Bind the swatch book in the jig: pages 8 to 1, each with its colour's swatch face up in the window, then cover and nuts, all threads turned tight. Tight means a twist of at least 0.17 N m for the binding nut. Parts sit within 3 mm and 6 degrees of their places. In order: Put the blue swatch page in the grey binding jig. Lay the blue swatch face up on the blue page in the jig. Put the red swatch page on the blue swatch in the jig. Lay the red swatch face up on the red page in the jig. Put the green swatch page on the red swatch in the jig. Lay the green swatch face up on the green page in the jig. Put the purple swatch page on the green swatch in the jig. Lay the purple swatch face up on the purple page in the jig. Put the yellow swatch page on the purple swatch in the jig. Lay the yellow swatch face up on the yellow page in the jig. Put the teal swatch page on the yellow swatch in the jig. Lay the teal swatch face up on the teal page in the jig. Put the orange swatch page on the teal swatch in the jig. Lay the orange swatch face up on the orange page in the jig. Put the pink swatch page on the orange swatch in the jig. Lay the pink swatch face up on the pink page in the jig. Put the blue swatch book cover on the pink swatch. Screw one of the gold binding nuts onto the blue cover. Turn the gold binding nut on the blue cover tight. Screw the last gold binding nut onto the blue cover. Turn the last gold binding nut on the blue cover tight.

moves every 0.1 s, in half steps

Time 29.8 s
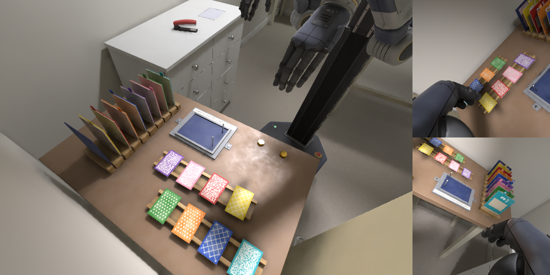C552 R548574464500600500428500431096t515488623i521606624m504606625r487607622l472604602e605587487 L551568359500600500572500569096t515512623i521394624m504394625r487393622l472396602e630566391

R502498500 L502498500
B502498500
B506494501
B513487503
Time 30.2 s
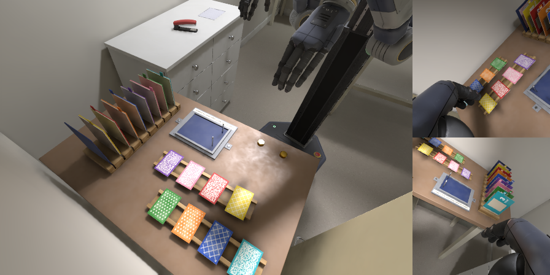C552 R547573463500600500428500431096t515488623i521606624m504606625r487607622l472604602e603587487 L550568359500600500572500569096t515512623i521394624m504394625r487393622l472396602e628565391

R498502502 B519481505
L494502502 B525475506
B531469506
B536464508
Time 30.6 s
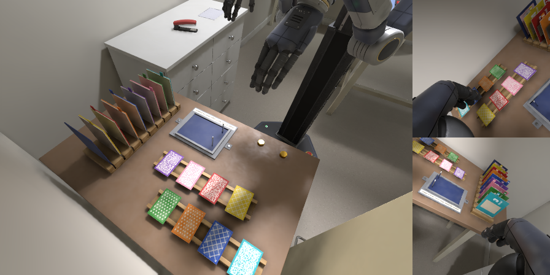C552 R530574462500600500429500429096t515488623i521606624m504606625r487607622l472604602e588587486 L535568357500600500571500571096t515512623i521394624m504394625r487393622l472396602e614565390

B540461509
B543458509
B545455510
B547453511
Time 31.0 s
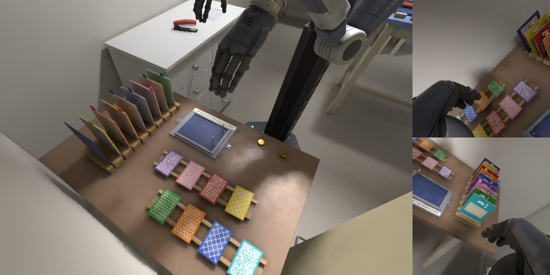C552 R502574458500600500431500427096t515488623i521606624m504606625r487607622l472604602e561587484 L511568354500600500569500573096t515512623i521394624m504394625r487393622l472396602e590565390

B549452511
B549452510
B548453510
B546455510
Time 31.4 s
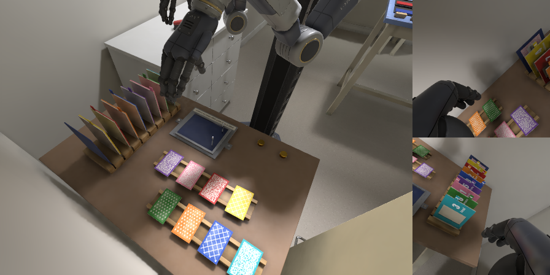C552 R472574453500600500434500425096t515488623i521606624m504606625r487607622l472604602e530587481 L483568349501600500566500575096t515512623i521394624m504394625r487393622l472396602e563566388

B544457510
B541460509
B537463508
R504498500 B532468507
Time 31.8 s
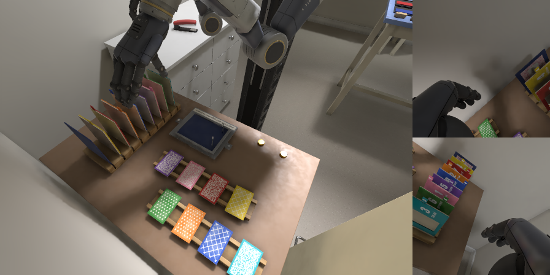C552 R448574449501600500436500423096t515488623i521606624m504606625r487607622l472604602e504587478 L462568345500600500564500577096t515512623i521394624m504394625r487393622l472396602e539566385

B527473506
B521479505
B515485504
B509491502
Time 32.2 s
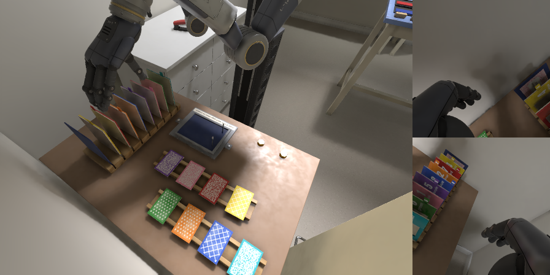C552 R436574446501600500437500422096t515488623i521606624m504606625r487607622l472604602e490587476 L452568343501600500563500578096t515512623i521394624m504394625r487393622l472396602e527566384

hold
hold
hold
hold
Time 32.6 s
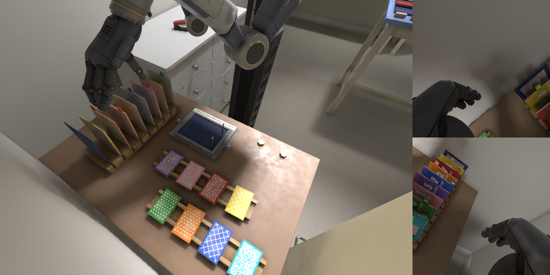C552 R436573446500600500437500422096t515488623i521606624m504606625r487607622l472604602e489587476 L452568343500600500563500578096t515512623i521394624m504394625r487393622l472396602e526566384

Ri501500500r500487501l500497502
Ri502500500m501500500r500460494l502476507
Ri502500500m502500500r502439468l506444494
Rm502500500r503450451l507440465
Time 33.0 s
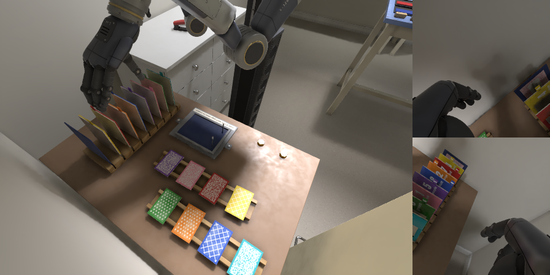C552 R435574446500600500437500422096t515488623i523605624m505606625r488551603l476560605e488587476 L451568343500600500563500578096t515512623i521394624m504394625r487393622l472396602e525566384

Rr502476457l504463454
Rr501495479l501492467
Rl500501486
Rr500501495l501501495
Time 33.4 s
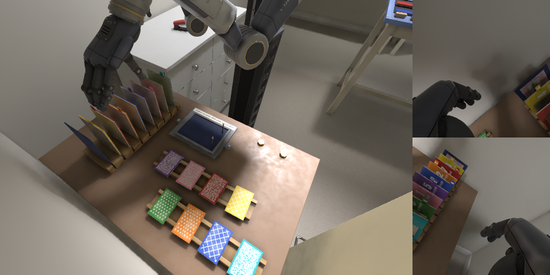C552 R436574446500600500437500422096t515488623i523606624m506606625r490539571l478539562e488587476 L452568343500600500563500578096t515512623i521394624m504394625r487393622l472396602e525566384

Lm500503500
Rr500500498 Li498500500m500520498r500513502l500503502
Rr500500499l500500499 Li496500500m500547483r501546492l502524507
Rr500500499 Li495500500m502555459r502561468l506556494
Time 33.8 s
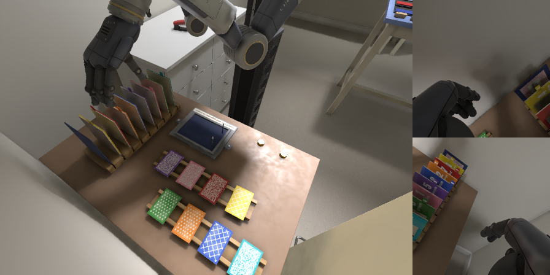C552 R436574446500600500437500422096t515488623i523606624m506606625r490540567l479539560e488587476 L452568343500600500563500578084t515512623i518395624m504431616r488427619l473412609e525566384

Lm502538454r502548450l507560465
Li498500500m502515468r502521458l504537454
Ll501508467
Ll500499486
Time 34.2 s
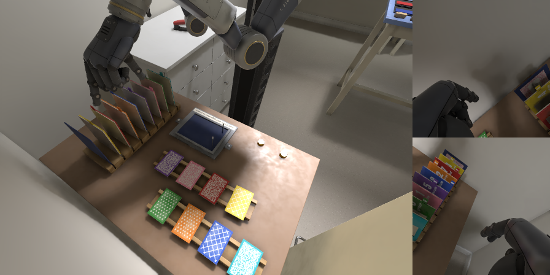C552 R436574446500600500437500422096t515488623i523606624m506606625r490540567l479539559e488587476 L452568343500600500563500578072t515512623i515395624m506457575r490461571l478461563e525566384

Rt500502501i500497501m500498500 Lt500499500i500502500m500500499r500499495l501499495
R491500487t500510501i500487501m500490500 L511506491t500495502i500505502l501500497
R474504467t500511501i500486501m500488500 L523518479t500496501i500503501r500500498
R450508441502498498500t500514501i501489500m500488500 L540536458500498500500t500499500i499500500r500500499
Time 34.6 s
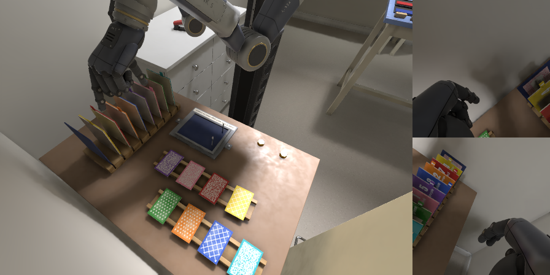C552 R431575441501600500437501422081t515498624i523592626m506596625r490540567l479539559e486587475 L455571340500600500563500578066t515508624i515398625m506457574r490460567l479461560e527567383

R431510418504498498500t500512500i501490500m500488500 L555552441500496500500
R422512400502498494500t500512500i500489500m500488500 L562562430500496500500t500501500i500499500
R425514390495496490500t500512500i500489500m500488500 L566566426500496500500
R447516385487496479500t500511500i500489500m500488500 L570566424500496500500
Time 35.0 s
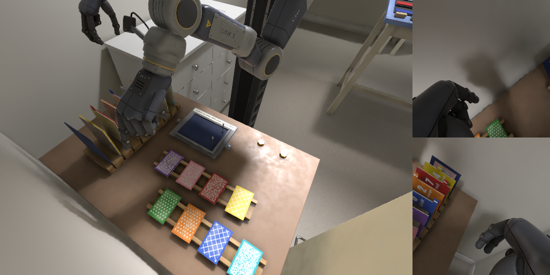C552 R415578418508600500440505420052t515513625i524579626m506581625r490540567l479539559e471584464 L468585324501600500561499580068t515510624i515397625m506457574r490460566l479461559e537573383

R477518379476496465500t500510500i500488500m500488500 L570566426500496502500
R507520383467496456500t500509500i500487500m500488500 L570566428500496502500
R530524394461496450500t500509500m500488500 L570566426498496500500
R529536412465496456500t500510500i500493500m500495500 L570566426498494500500
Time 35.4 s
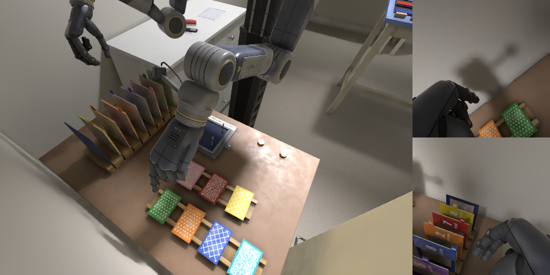C552 R418583393541589479445506417026t515524625i524565626m506566626r490540567l479539559e466580456 L483600307500600500558500581067t515509624i515397625m506457574r490460566l479461559e545577382

R516554433476498469500t500504500m500495500 L570566426
R503558452487500483500t500505500 L568566426500496500500
R496552468494500492500t500503499i500497499m500497499 L566564426498496500500
R497532484t500501500i500500499m500499500 L564562428498496500500
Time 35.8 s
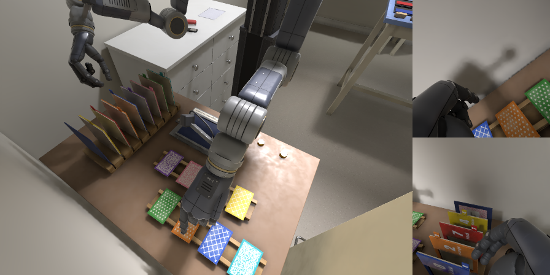C552 R419594383552581473447506416017t515530624i524561625m506562625r490540567l479539559e468580455 L497615290500600500556500583067t515509624i515397625m506457574r490460566l479461559e550576379

R500512498498502500500t500501500 L560560434500496500500
R502500502498502500500i500501500 L547548451498496500500
L532534468
L517518485
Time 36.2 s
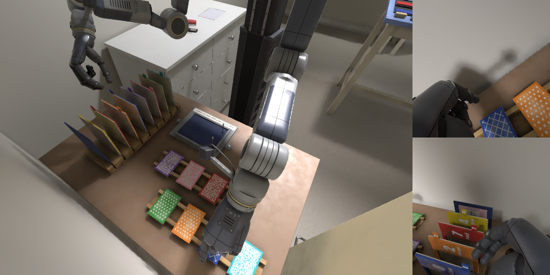C552 R419595382552581472446505416017t515531625i524562625m506562626r490540567l479539559e468580455 L507625280500600500554500584067t515509624i515397625m506457574r490460566l479461559e552573373

R500500504
hold
hold
hold
hold
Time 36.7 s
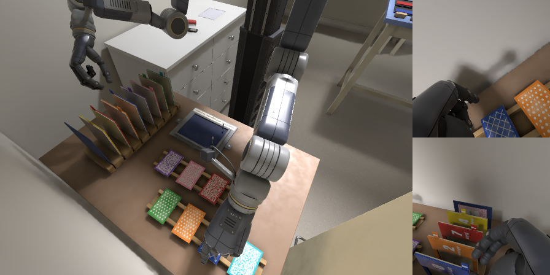C552 R419595383552581472446505416017t515531625i524562625m506562626r490540567l479539559e468580455 L507625279500600500554500584067t515509624i515397625m506457574r490460566l479461559e552573372

L500498502
R500496502
L500496504
hold
hold
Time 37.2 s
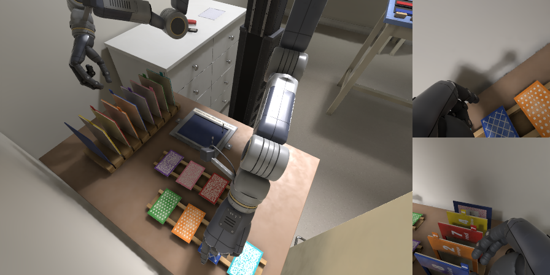C552 R419595383552581472446505416017t515531625i524562625m506562626r490540567l479539559e468580455 L506625280500600500554500584067t515509624i515397625m506457574r490460566l479461559e552573373

R510512497 L500500502
R518526493
R523532491
R523532491t500505500i500497501m500495500
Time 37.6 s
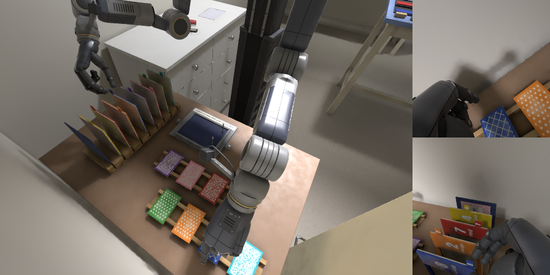C552 R421599381552581472446505416017t515531625i524562625m506562626r490540567l479539559e471582456 L506625280500600500554500584067t515509624i515397625m506457574r490460566l479461559e552573373

R522530493t500506500i500496501
R518526493i500495500m500494500
R510514497t500505500i500493500m500494500
R504504500t500505500i500493500m500494500
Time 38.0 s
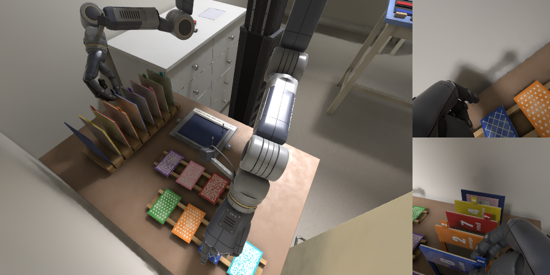C552 R425605379552581472446505416005t515537625i524557626m506556626r490540567l479539559e473583458 L506625280500600500554500584067t515509624i515397625m506457574r490460566l479461559e552573373

Rt500503500i500494500m500497500
Rt500508497i499496498m500496497r500500499
Rt501517493i498494496m500493495r500500497l500500498
Rt502523490i497492495m499491494l501500497
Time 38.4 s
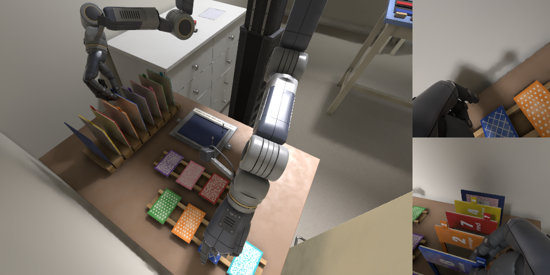C552 R425605379552581472446505416001t515538624i524554626m506554625r490540565l479539559e473583458 L506625280500600500554500584067t515509624i515397625m506457574r490460566l479461559e552573373

Rt502521491r500500497
Ri497489496m499489495r500500497l501501497
Ri498489496r500500497
Rt503520492r500500497l500500498
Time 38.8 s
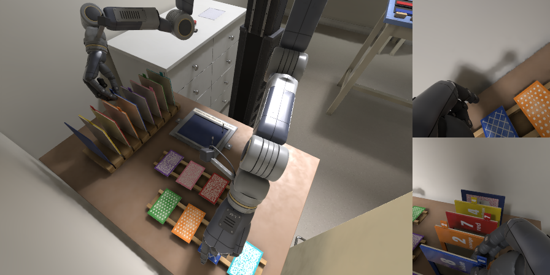C552 R425605379552581472446505416000t515539624i523554625m506554625r490540562l479540555e474583458 L506625280500600500554500584067t515509624i515397625m506457574r490460566l479461559e552573373

R500494502r500500497l500500498
R500476502
R502454500r500501497l500501498
R512434493498500498500
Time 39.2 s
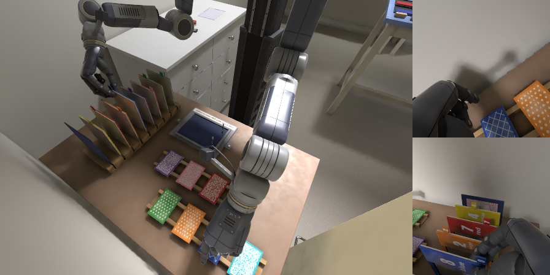C552 R425600379551581471446505416000t515539624i524554625m507554625r490540558l479540553e473582457 L506625280500600500554500584067t515509624i515397625m506457574r490460566l479461559e552573373

R527426482496500494500
R558434464493500488500r500501499l500501499
R585450453491500483500
R602464462494510470500
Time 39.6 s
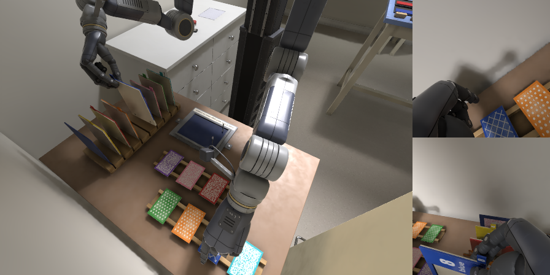C552 R437586371558575468446505416000t515539624i524554625m507553625r490541557l478541551e474582455 L506625280500600500554500584067t515509624i515397625m506457574r490460566l479461559e552573373

R601474484498522460500r499502499
R585490519505532452500
R565504546513540445500
R554510559517542443500
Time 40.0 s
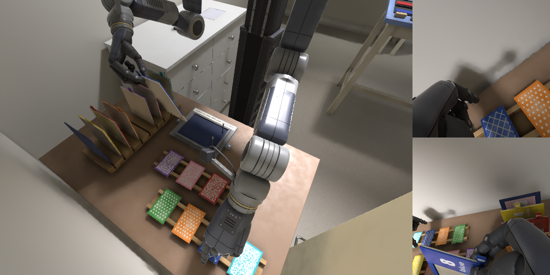C552 R456583373571554455434529431000t515539624i524554625m507553625r490543556l478542551e484586466 L507625280500600500554500584067t515509624i515397625m506457574r490460566l479461559e552573373

R550512563519542443500
R552514561519542443500
R554514561519542445500
R554512561519542445500
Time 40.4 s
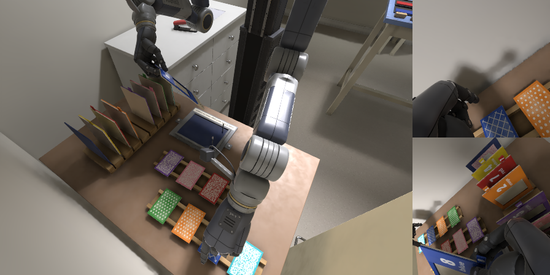C552 R468585386571531437436565460000t515539624i524554625m507553625r490543556l478542551e493586485 L506625280500600500554500584067t515509624i515397625m506457574r490460566l479461559e552573372

R554512561519544443500
R556516561519542443500
R552524557519542445500
R537550542515538451500
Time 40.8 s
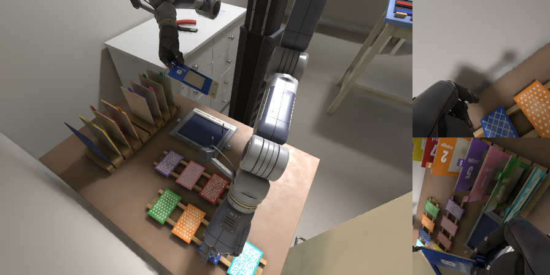C552 R479588398556514419461592489000t515539624i524554625m507553625r490543556l478542551e501580506 L506625280500600500554500584067t515509624i515397625m506457574r490460566l479461559e552573372

R522574525514532459500
R505588510510522469500e511486521
R494590500507516478500
R492592496507514482500
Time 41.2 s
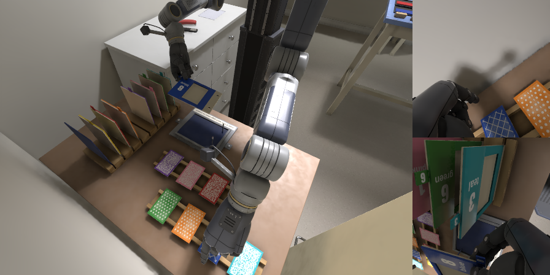C552 R480606400542508410485599502000t515539624i524554625m507553625r490543556l478542551e505576512 L506625280500600500554500584067t515509624i515397625m506457574r490460566l479461559e552573372

R492586494505512486500
R494568496503510488500
R496546498504506492500
R498524500
